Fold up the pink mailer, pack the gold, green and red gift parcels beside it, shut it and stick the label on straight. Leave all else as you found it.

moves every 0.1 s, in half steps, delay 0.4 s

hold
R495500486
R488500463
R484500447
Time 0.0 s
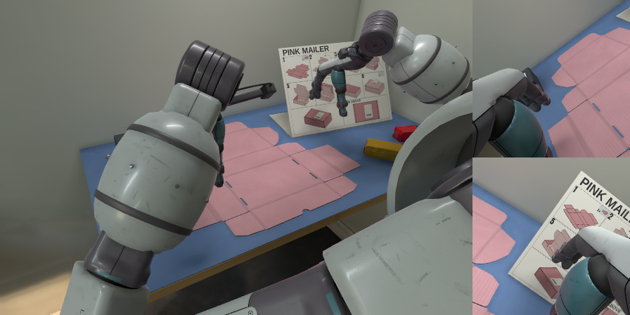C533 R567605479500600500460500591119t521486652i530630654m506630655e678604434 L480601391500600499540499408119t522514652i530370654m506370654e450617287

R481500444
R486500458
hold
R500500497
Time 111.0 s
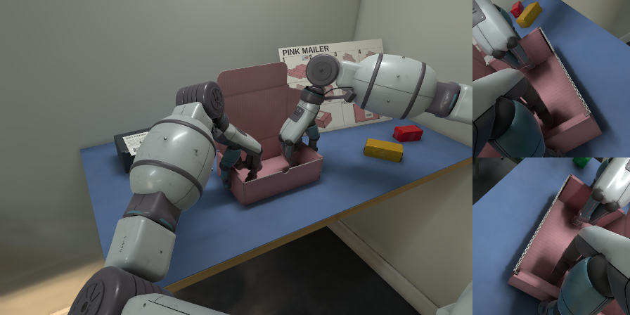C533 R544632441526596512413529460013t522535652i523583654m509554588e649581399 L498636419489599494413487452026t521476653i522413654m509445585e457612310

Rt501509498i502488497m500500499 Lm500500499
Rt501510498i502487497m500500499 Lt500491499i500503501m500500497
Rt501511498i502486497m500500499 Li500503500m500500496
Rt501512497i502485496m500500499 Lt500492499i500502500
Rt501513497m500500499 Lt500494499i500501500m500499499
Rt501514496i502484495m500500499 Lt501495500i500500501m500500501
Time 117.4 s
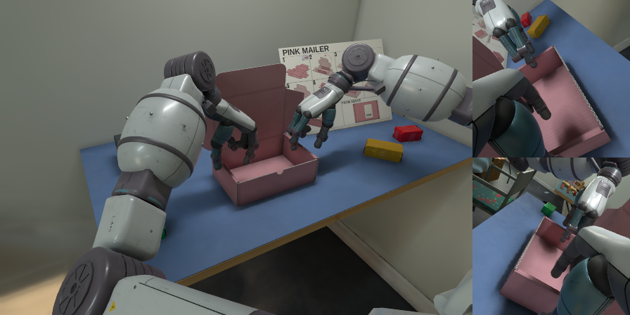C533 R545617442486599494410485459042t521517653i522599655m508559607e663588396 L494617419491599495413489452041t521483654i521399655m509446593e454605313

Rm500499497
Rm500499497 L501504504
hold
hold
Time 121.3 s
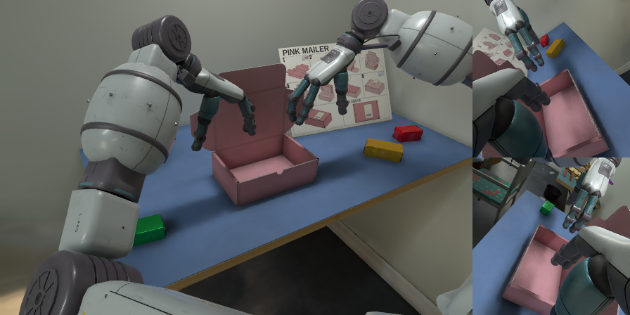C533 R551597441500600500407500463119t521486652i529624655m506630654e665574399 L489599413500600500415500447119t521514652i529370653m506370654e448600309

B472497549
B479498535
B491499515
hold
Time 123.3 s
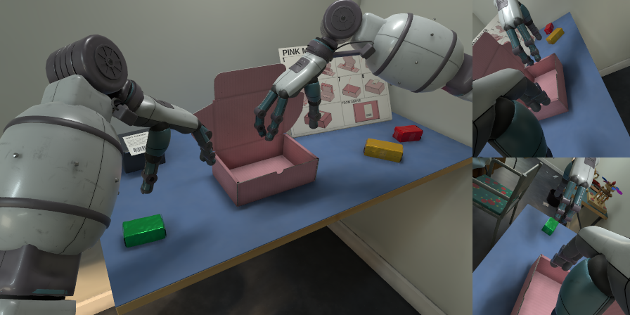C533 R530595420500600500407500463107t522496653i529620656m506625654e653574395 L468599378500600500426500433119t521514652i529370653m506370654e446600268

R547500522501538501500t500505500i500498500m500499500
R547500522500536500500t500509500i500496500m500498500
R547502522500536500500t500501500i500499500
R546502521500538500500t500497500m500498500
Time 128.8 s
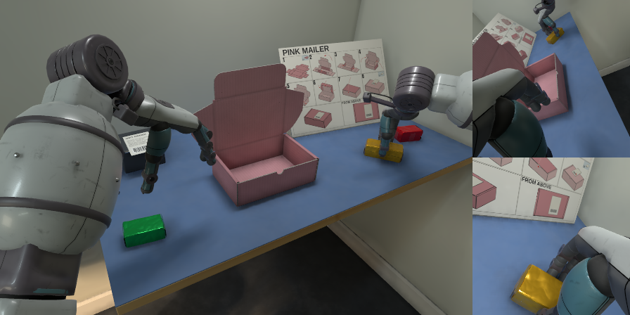C533 R609632460500600500541500591047t522523653i530590655m506591655e700578379 L468599378500600500426500433119t521514652i529370653m506370654e446601268

R500462500
R497426500500498500500
R482426495500486500500
R464452487500472500500
R454468485500464500500e500484503
R451474485500462500500e500484503
R450476483500460500500
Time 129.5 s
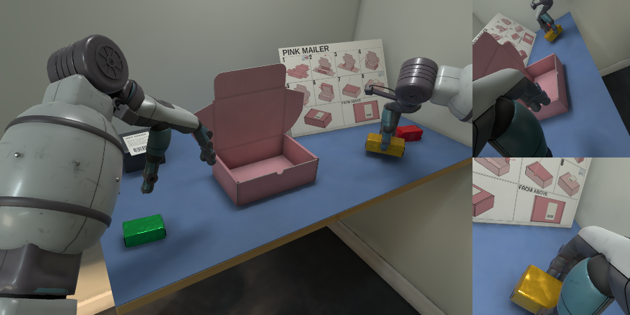C533 R608623460500600500539500592047t522523653i530590655m506591655e700576380 L468599378500600500426500433119t521514652i529370653m506370654e446600268

R448480482500460500500
R448480482499462501500
R447480483499462501500
R447480483500460503500
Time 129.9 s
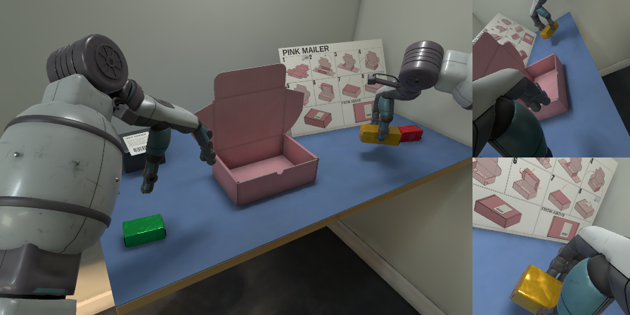C533 R600616457500600500517500599047t522523653i530590655m506591655e700573380 L468599378500600500426500433119t521514652i529370653m506370654e446600268

R446482482500460503500e488494508
R446484482499460501500e487492509
R447484483499462501500
R447486483500462503500
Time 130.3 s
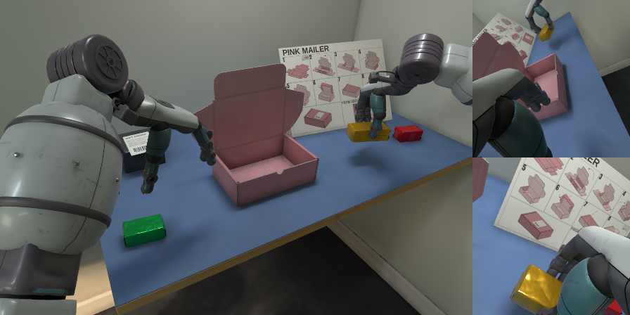C533 R589612453501600500488501599047t522523653i530590655m506591655e698573381 L468599378500600500426500433119t521514652i529370653m506370654e446600268

R446488482500460503500
R446488482500460500500
R447488483500462500500
R446490482499462501500e470498514
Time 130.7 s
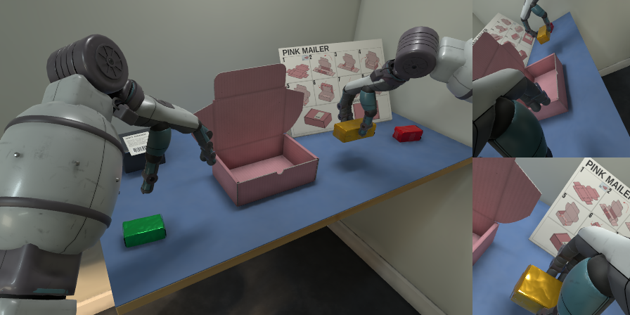C533 R577609450501600499459501591047t522523653i530590655m506591655e695572383 L468599378500600500426500433119t521514652i529370653m506370654e446600268

R446492482499462501500e470498514
R446492482500462503500e467500514
R446492482500460503500
R446492482500460500500
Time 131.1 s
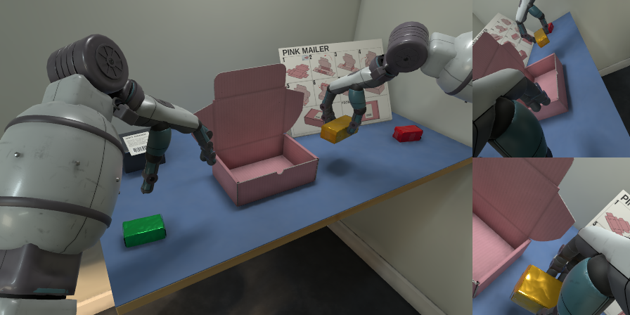C533 R566606446501600500435501576047t522523653i530590655m506591655e689572386 L468599378500600500426500433119t521514652i529370653m506370654e446600268

R444494483500462500500
R443494482499462501500
R446496482499462501500
R446498482500462500500
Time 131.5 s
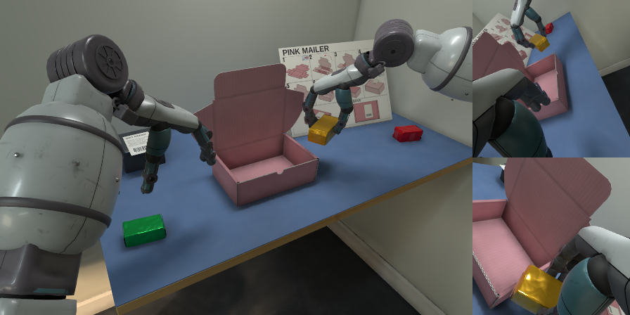C533 R554605442500600500415500553047t522523653i530590655m506591655e682572389 L468599378500600500426500433119t521514652i529370653m506370654e446600268

R446500482500462500500
R444500480500460500500e440500511
R444502480500460500500e439498510
R446502482500462500500
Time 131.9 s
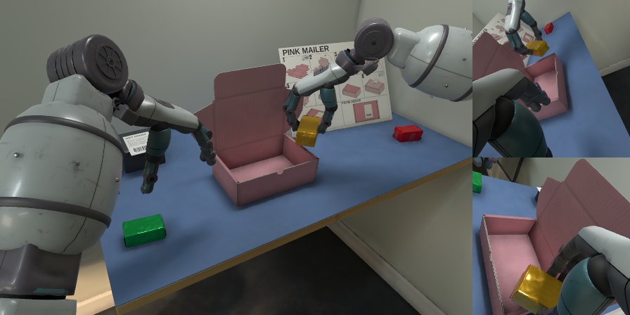C533 R542604438500600499404500527047t522523653i530590655m506591655e671574392 L468599378500600500426500433119t521514652i529370653m506370654e446600268

R446506482499462501500
R444508483500462500500
R447510483500464500500
R468506489500478500500
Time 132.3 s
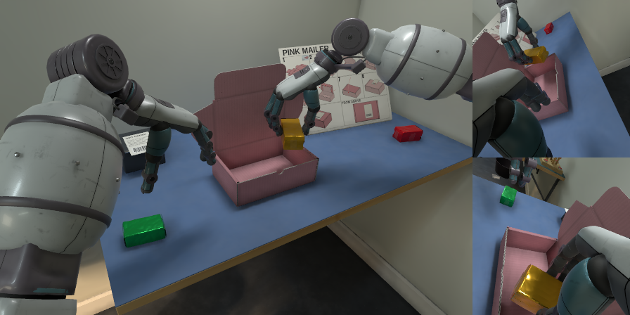C533 R530604433500600500400500498047t522523653i530590655m506591655e658574394 L468599378500600500426500433119t521514652i529370653m506370654e446600268

R490502495500492500500
hold
hold
R499530501
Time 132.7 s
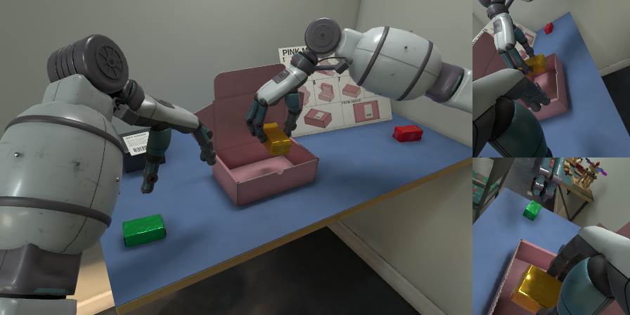C533 R518606429500600499405500468047t522523653i530590655m506591655e640576395 L468599378500600500426500433119t521514652i529370653m506370654e446600268

R494560503e500524494
R497576503e505528493
R500566503
R500564500
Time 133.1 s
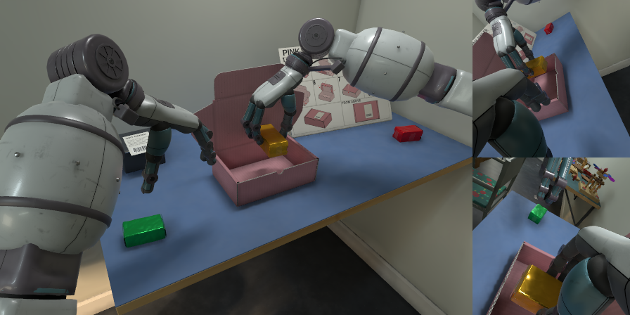C533 R518606429500600500406500466047t522523653i530590655m506591655e640577395 L469598378500600500426500433119t521514652i529370653m506370654e446600268

R499556499
R499548499
R500536500
R501518501
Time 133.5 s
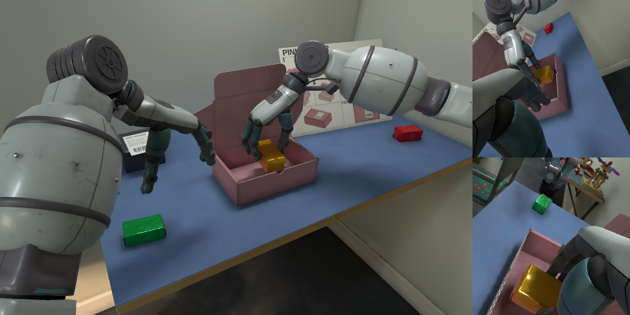C533 R517622430500600499406500466047t522523653i530590655m506591655e640583393 L468599378500600500426500433119t521514652i529370653m506370654e446600268

R503506500
hold
hold
Rt500511499i500493499m500496499
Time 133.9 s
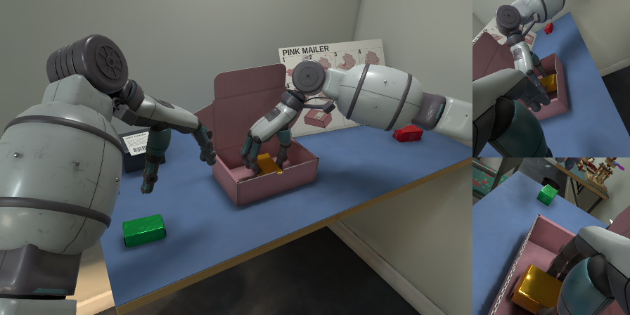C533 R517630429500600499406500466047t522523653i530590655m506591655e640587392 L468599378500600500426500433119t521514652i529370653m506370654e446600268

Rt500504500i500498500m500499500
Rt500499500i500501500m500501500
hold
Rt500499500i500501500m500501500
Ri500501500m500501500
Rt500497500i500503500m500503500
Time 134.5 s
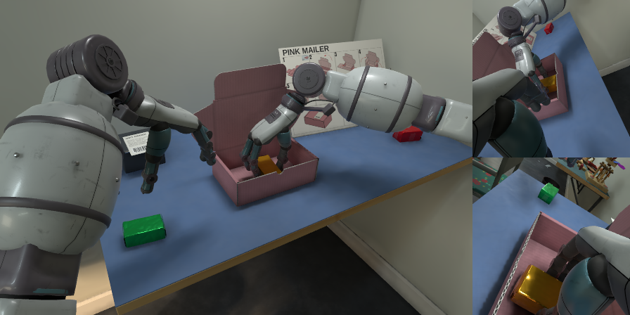C533 R517631429500600499406500466050t522521654i530592655m506592655e640587392 L468599378500600500426500433119t521514652i529370653m506370654e446600268

Rt500497500i500503500m500503500
Ri500503500m500503500
Rt500501500
R500496500
R500474500
R500444500e502470509
R500418500e498458513
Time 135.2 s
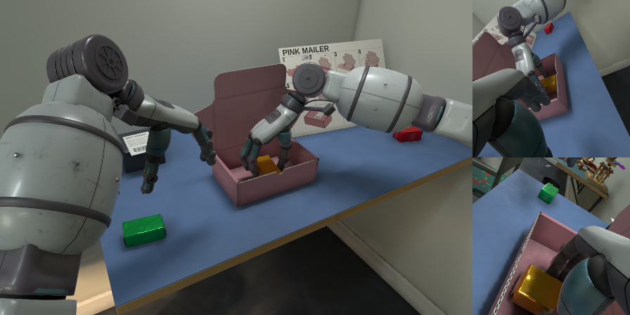C533 R517631429500600499406500466057t521518654i530595655m506596655e640587392 L468599378500600500426500433119t521514652i529370653m506370654e446600268

R499412499e497458511
R499440499
hold
hold
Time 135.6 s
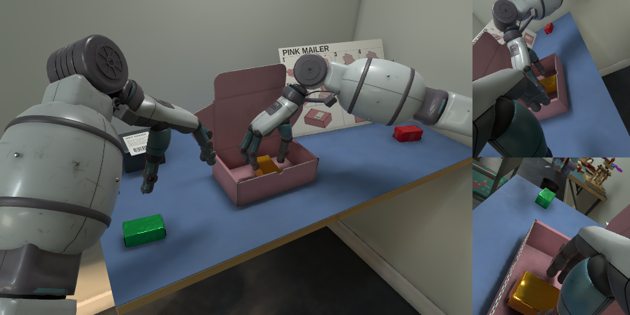C533 R517623430500600500406500467056t522520654i530596655m506596655e640584393 L468599378500600500426500433119t521514652i529370653m506370654e446600268

hold
hold
hold
Re497510497
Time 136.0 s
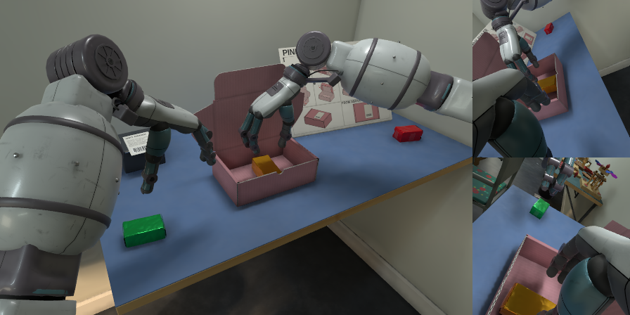C533 R517613429500600500406500467056t522520654i530596655m506596655e640579395 L468599378500600500426500433119t521514652i529370653m506370654e446600268

Re486534491
Re478552485
Re474554483
Re471552483
Re468552480
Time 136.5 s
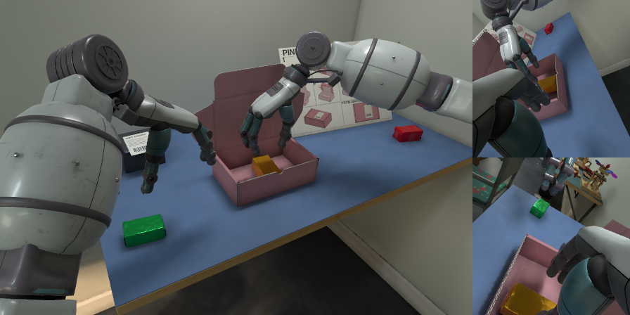C533 R517613429500600500406500467056t522520654i530596655m506596655e639579394 L468599378500600500426500433119t521514652i529370653m506370654e446600268

R499500499e464550478
Re463546477
Re459546475
Re460540477
